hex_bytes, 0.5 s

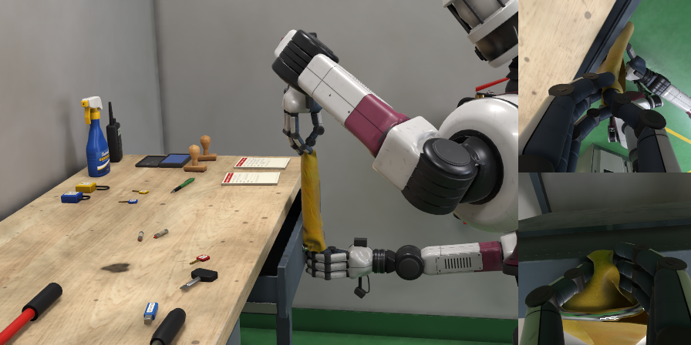R 110 701 1693, -98 0 19, -19 0 -98, 25, tips 0 -21 143, 23 21 146, 0 21 146, -23 22 146. L 92 413 1693, 0 100 0, 96 0 29, 0, tips 0 7 145, 23 2 144, 0 -8 150, -23 6 144. Camera 1451, -1 27 96, 100 4 0

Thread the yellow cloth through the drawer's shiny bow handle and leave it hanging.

8008017F4800800800EA38008847D78007C67F28007C67F28007B57F5800800800800800800FF2800800800800800800800800800800800800
